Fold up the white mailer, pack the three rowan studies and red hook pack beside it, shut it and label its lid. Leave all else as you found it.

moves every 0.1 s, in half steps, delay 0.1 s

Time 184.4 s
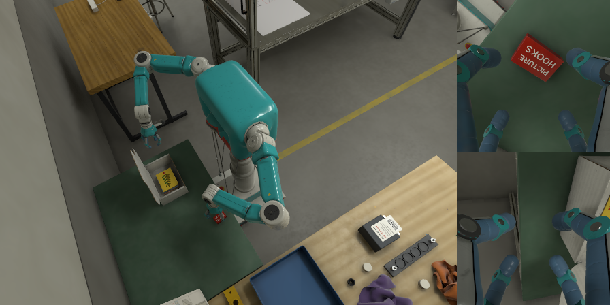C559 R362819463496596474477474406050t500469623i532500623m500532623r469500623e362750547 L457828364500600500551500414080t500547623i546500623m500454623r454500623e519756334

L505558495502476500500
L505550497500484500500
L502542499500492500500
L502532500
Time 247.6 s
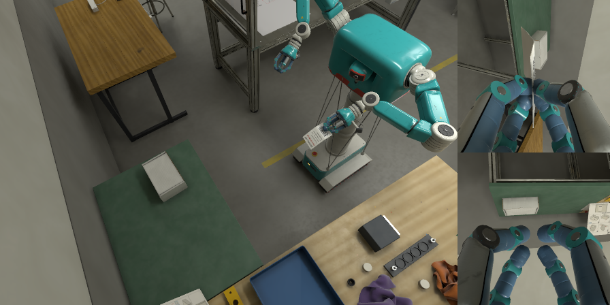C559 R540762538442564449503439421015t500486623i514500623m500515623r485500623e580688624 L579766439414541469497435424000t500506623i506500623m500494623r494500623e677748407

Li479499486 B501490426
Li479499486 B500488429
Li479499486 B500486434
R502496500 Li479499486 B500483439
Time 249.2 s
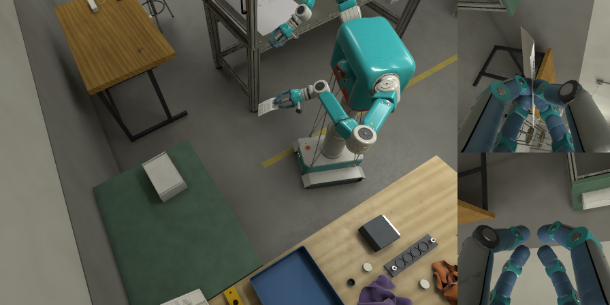C559 R532762583426563476471439426015t500486623i514500623m500515623r485500623e603688646 L529765476409541505468435431000t500505623i506500623m500494623r494500623e606748408

Li479498486 B548477517
Li479498486 B554478516
R500498500 Li479498486 B558479516
Li479498486 B561479516
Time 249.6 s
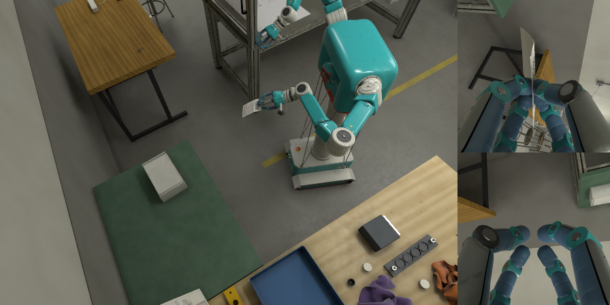C559 R511762582426564478470439427015t500486623i514500623m500515623r485500623e583688644 L506766476409541506466435432000t500505623i506500623m500494623r494500623e583748406

Li479498486 B566480515
Li479498486 B569481515
Li479498486 B572482514
Li479498487m501522485 B574483514
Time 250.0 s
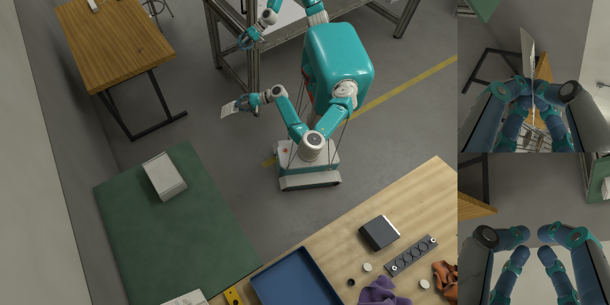C559 R484762582426564479468439427015t500486623i514500623m500515623r485500623e557688642 L477766475409541508465435432000t500505623i506500623m500494623r494500623e553748404

Li479498487m501522485 B576484514
Li479498487m501522485 B578484514
Li479498486m501522485 B577485513
Li479498486m501522485 B578486513
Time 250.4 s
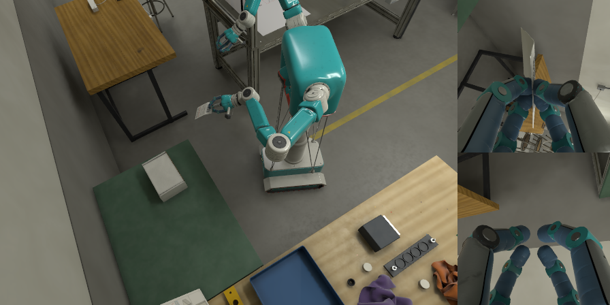C559 R453762582425564481467439428015t500486623i514500623m500515623r485500623e528688641 L444766475409541510463435433000t500505623i506500623m500494623r494500623e518748403

Li479498486m501522485 B578487514
Li479498486m501522485 B576488514
Li479498486m501522485 B575489514
Li479498486m501522485 B573490515
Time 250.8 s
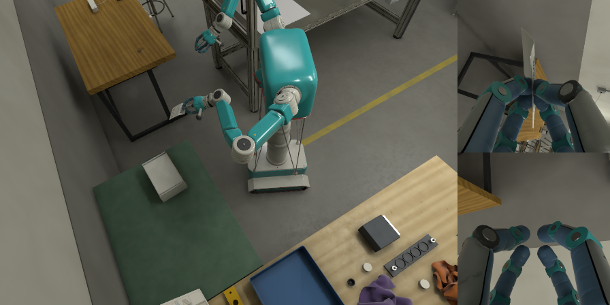C559 R423762583425564483465439429015t500486623i514500623m500515623r485500623e499688640 L411766476410541512462435434000t500505623i506500623m500494623r494500623e483748402

Li479498486m501522485 B571490515
Li479498486m501522485 B567491515
Li479498486m501522485 B564492515
Li479497486m501522485 B560492516
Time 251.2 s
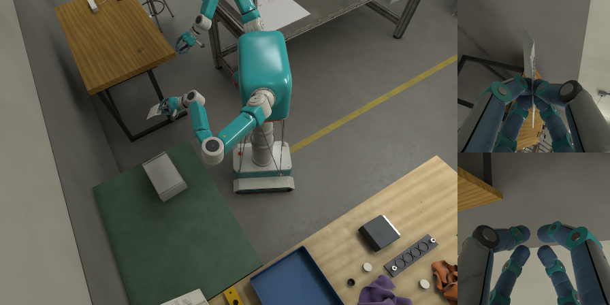C559 R396762584425564484464439429015t500486623i514500623m500515623r485500623e474688639 L382766478410541514460435435000t500505623i506500623m500494623r494500623e453748402

Li479497486m501522485 B556493516
R504496499 Li479497486m501522485 B552493517
Li479497486m501522485 B546494518
Li479497486m501522485 B540494519
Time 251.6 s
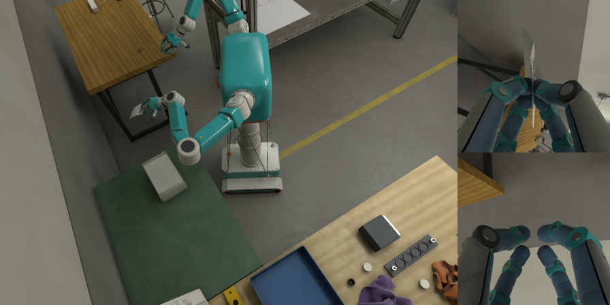C559 R376763585424564485462439430015t500486623i514500623m500515623r485500623e455687639 L360766480410541516459435435000t500505623i506500623m500494623r494500623e430748403

Lt500480486i479497486m501522485 B535495519
Li479497486m501522485 B529495520
Li479497486m501522485 B523495520
L504496499i479497486m501522485 B517495520
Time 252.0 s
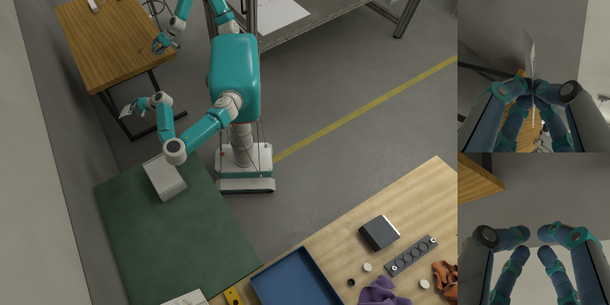C559 R365762585424564486462439430015t500486623i514500623m500515623r485500623e443687639 L349766480410541516459435436000t500505623i506500623m500494623r494500623e418748403

Li479497486m501522486 B510495519
Li479497486m501522486 B505496515
Li479497486m501522485 B503497514
Li479497486m501522485 B502497521
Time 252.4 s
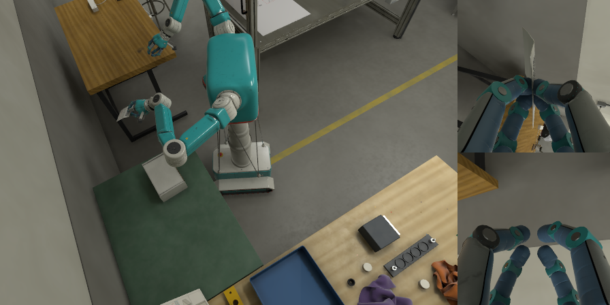C559 R361762581425564482465439429015t500486623i514500623m500515623r485500623e437687638 L349765475409541512462435434000t500505623i506500623m500494624r494500623e421748401

Li479497486m501522485 B501498531
R500498498 Li479497486m501522485 B501498539
L502498499i479497486m501522485 B502500546
Li479497486m501522485 B502501556
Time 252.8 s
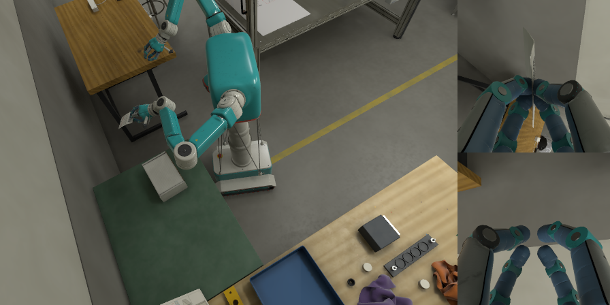C559 R356762569427563474473439425015t500486623i514500623m500515623r485500623e425688634 L356765462409541502469435430000t500505623i506500623m500494624r494500623e436748397

R499498498 Li479497486m501522485 B501502565
Li479497486m501522485 B501504570
L502496499i479497486m501522485 B501506573
Li479497486m501522485 B501508577
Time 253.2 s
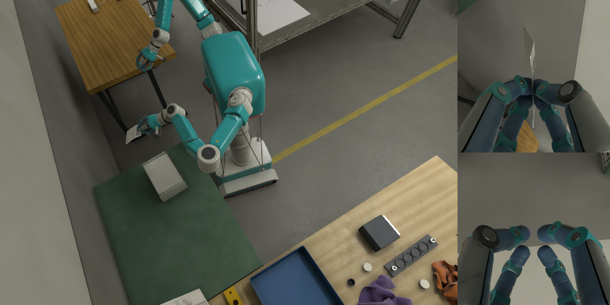C559 R350762545434564460489439421015t500486623i514500623m500515623r485500623e404687623 L372765441410541484484435425000t500505623i506500623m500494624r494500623e463748393

L500498498500498500500i479497486m501522485 B501510580
Li479497486m501522485 B501513579
Li479497486m501522485 B501515574
Lt500480485i479496486m501522485 B501518571
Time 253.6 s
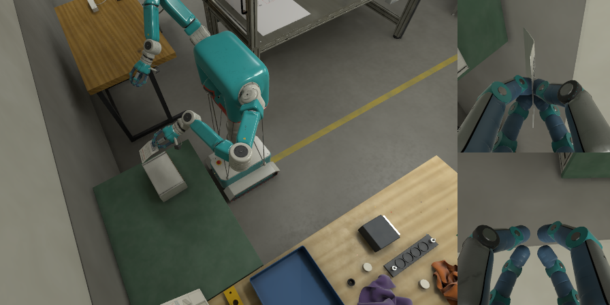C559 R349762515446564445509439421015t500486623i514500623m500515623r485500623e383687604 L396765419417541462504435424000t500505623i506500623m500494624r494500623e496748395

Li479496486m501522485 B500520566
Li479496486m501522485 B499523561
Li479496486m502522485 B500525560
Li479496486m502522485 B501527557
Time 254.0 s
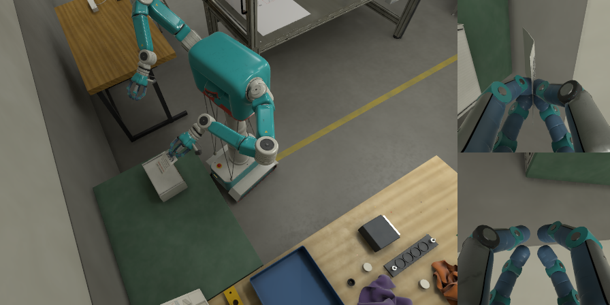C559 R353762493457563436523439424015t500486623i514500623m500515623r485500623e370687586 L417765407426541447518435426000t500505623i506500623m500494624r494500623e520748402

Li479496486m502522485 B501529548
Li479496486m502522485 B502530538
Li479496486m502522485 B504531534
L500498500i479496486m502522485 B505533519
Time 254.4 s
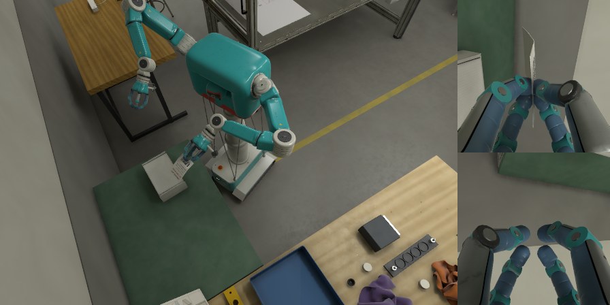C559 R359762478466563431533439428015t500486623i514500623m500515623r485500623e363687573 L434765402433540437527435429000t500505623i506500623m500494624r494500623e536748410

L497500497500502500500i479496486m502522485
R499498506 Li479496486m502522485
Li479496486m502522485
Li479496486m502522485
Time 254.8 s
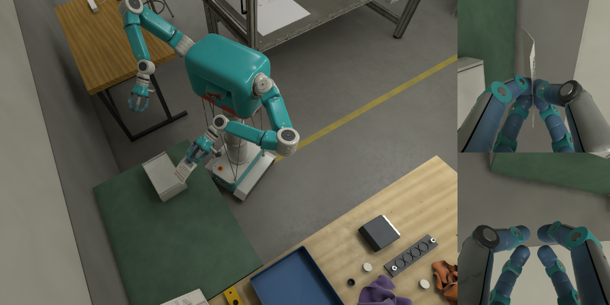C559 R359762478466564431533439428015t500486623i514500623m500515623r485500623e363687572 L433765401433541438527435429000t500505623i506500623m500494624r494500623e536748410

Li479496486m502522485
Li479496486m502522485
Li479496486m502522485
Lt501480485i479496486m502522485
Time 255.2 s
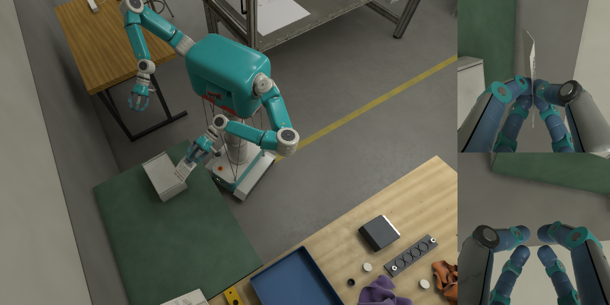C559 R359762478466564431533439428015t500486623i514500623m500515623r485500623e363687573 L433765401433541438527435429000t500505623i506500623m500494624r494500623e536748410

Lt501480485i479496486m502522485
Lt501480485i479496486m502522485
R501498496500500498500 L495496503t501480485i479496486m502522485 B500500500
R496496472506502485500e501498478 L471488509500502502500t501480485i479496486m502522485
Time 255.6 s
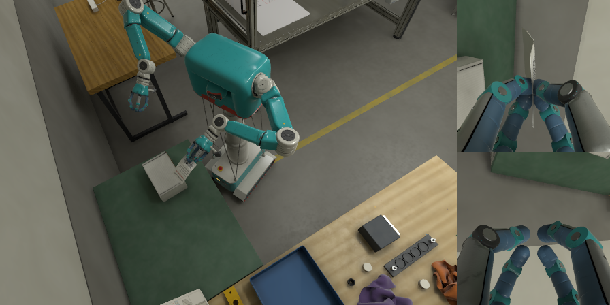C559 R359763477466564431532439428015t500486623i514500623m500515623r485500623e363687573 L433766401433541438527435429000t500505623i506500623m500494624r494500623e536748410

R496492448511502472500e501500455 L450478519498502501500t501480485i479496486m502522485
R490492430512504466500e490512448 L429476522498504501500t501480485i479496486m502522485
R492490424513504464500e472534448 L420476526497506503500t501480485i479495486m502522485
R499484428513504462500e453554447 L426474531497504503500t501480485i479495486m502522485
